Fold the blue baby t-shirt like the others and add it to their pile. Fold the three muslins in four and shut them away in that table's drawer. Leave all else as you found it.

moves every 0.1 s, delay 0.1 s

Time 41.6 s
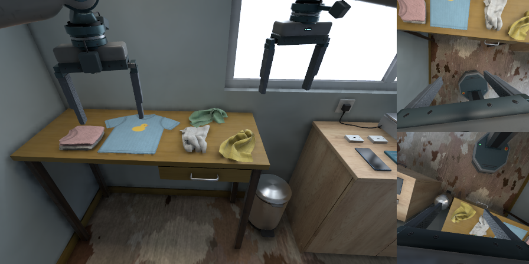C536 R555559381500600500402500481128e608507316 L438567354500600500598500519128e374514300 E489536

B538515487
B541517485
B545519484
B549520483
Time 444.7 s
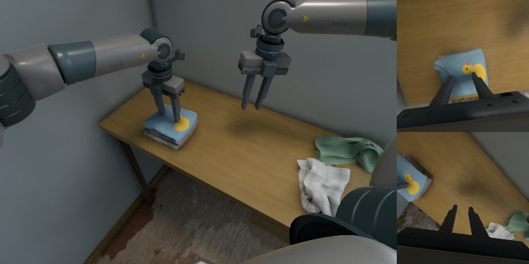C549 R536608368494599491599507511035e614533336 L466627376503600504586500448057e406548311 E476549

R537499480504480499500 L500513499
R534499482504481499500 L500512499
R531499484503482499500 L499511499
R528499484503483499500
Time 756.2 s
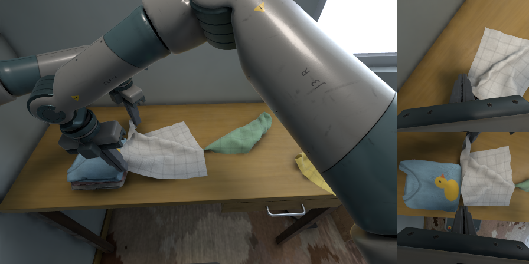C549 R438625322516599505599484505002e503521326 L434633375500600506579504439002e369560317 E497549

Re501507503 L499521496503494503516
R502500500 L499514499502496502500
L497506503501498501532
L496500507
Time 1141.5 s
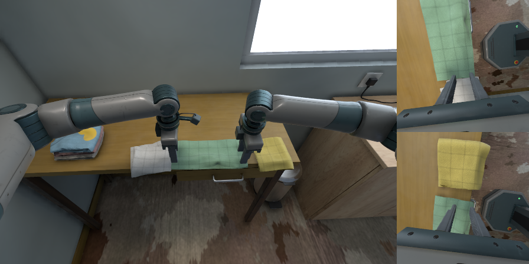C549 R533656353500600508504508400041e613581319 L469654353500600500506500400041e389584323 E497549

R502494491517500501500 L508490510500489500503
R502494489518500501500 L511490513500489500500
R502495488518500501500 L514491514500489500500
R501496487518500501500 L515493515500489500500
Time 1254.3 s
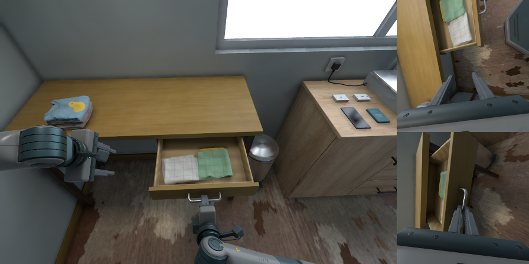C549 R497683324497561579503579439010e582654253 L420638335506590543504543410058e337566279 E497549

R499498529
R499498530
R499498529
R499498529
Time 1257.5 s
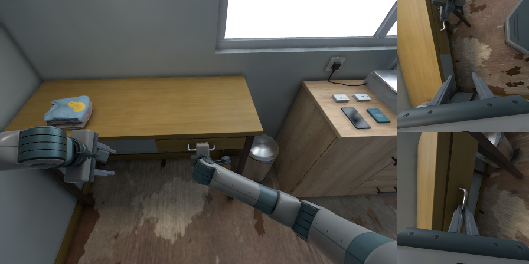C549 R495683382497562579503579438010e572643289 L420638335506590543504543410058e337566278 E497549

hold
hold
R501495501501500500516
R501494498501500500518
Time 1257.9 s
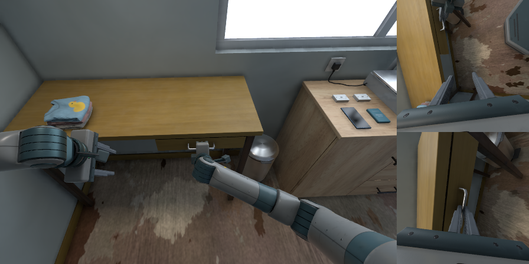C549 R495683383497562579503579438010e572643290 L420638335506590543504543410058e337566279 E497549

R501492491
R501489483500500500504
R502482475
R504477469498500501508
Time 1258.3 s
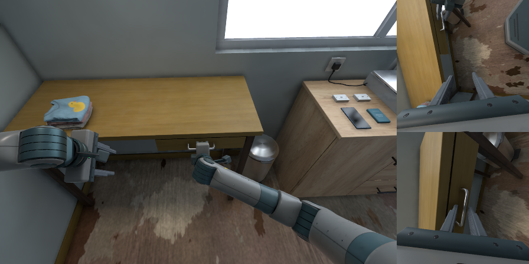C549 R495680380497561579503579439032e573643289 L420638335506590543504543410058e337566278 E497549

R511473466496499501500
R518470466494499501507
R523469467492498501500
R526469467491498501505
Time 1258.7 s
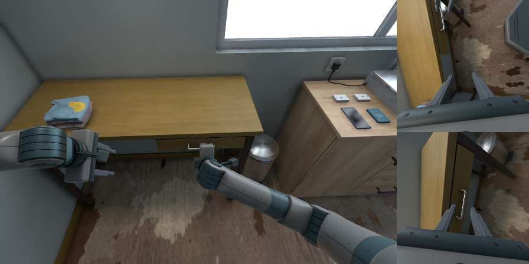C549 R499671369495565576503576435047e578644286 L420638335506590543504543410058e337566279 E497549

R527470467490498501500
R528470467490499501505
R529471468489499501500
R530472468489499501506e524487505
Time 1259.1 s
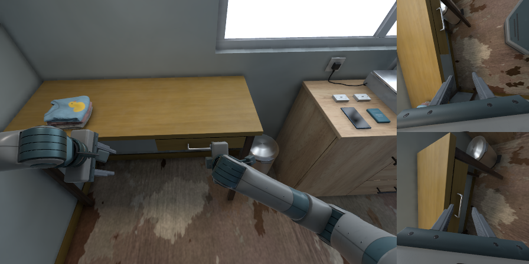C549 R507660358492573568503569427057e587641285 L420638335506590543504543410058e337566278 E497549

R531473469489499501500
R533473469490499501505
R533474470490499501500
R532476472490499500500
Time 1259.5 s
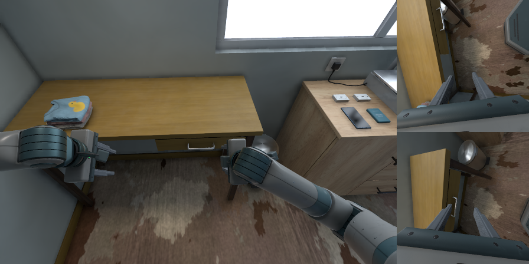C549 R518651348490580559504559420068e595637286 L420638335506590543504543410058e337566278 E497549

R528480477492500500500
R522485482493500500500
R514491489
R507495494498500500503
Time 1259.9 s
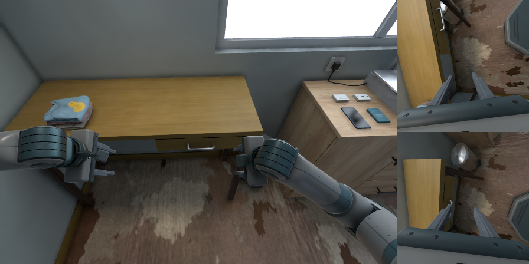C549 R526645341489585551504552415068e602633286 L420638335506590543504543410058e337566279 E497549

R503498498
hold
hold
hold
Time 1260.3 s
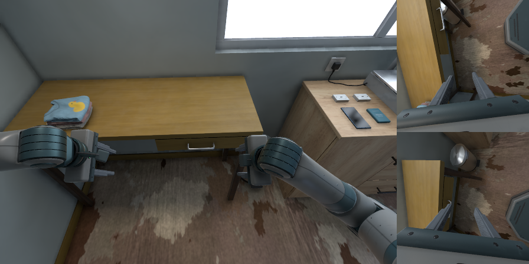C549 R528644340489586550504551414071e603632286 L420638335506590543504543410058e337566279 E497549

hold
hold
hold
hold
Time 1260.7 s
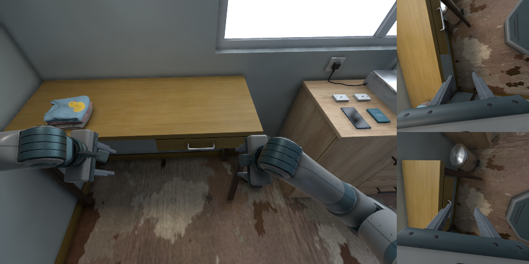C549 R528644340489586550504551414071e603632286 L420638335506590543504543410058e337566279 E497549

hold
hold
hold
hold
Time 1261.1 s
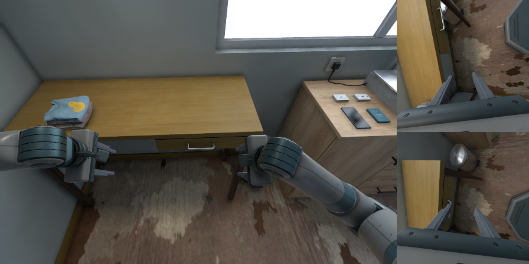C549 R528644340489586550504551414071e603632286 L420638335506590543504543410058e337566279 E497549

done
